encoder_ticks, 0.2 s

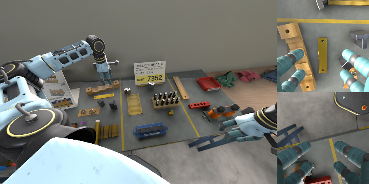R joints 91 66 -86 122 93 -94 -58, 401 -239 181, 0 0 -100, -40 91 0, 35, tips 18 -26 131, 19 25 131, -19 25 131, -19 -25 131. L joints 72 84 -67 103 90 -95 57, 421 436 171, -1 -1 -100, -78 -62 1, 57, tips 19 37 131, 19 -36 131, -19 -37 131, -19 37 131. Torso joints 733. Base. Head 29 50. Camera 121 38 579, 57 31 -76, 48 -88 0
3088,2800,1073,3439,3109,974,1393,35,18,-26,131,19,25,131,-19,25,131,-19,-25,131,2866,3008,1284,3224,3070,965,2697,57,19,37,131,19,-36,131,-19,-37,131,-19,37,131,733,0,0,2048,2377,2613

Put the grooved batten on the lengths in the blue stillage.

3088,2800,1072,3439,3109,973,1393,34,18,-26,131,19,25,131,-19,25,131,-19,-25,130,2840,3007,1277,3092,3047,1001,2651,57,19,37,131,19,-37,131,-19,-38,131,-19,37,131,733,0,0,2048,2377,2613
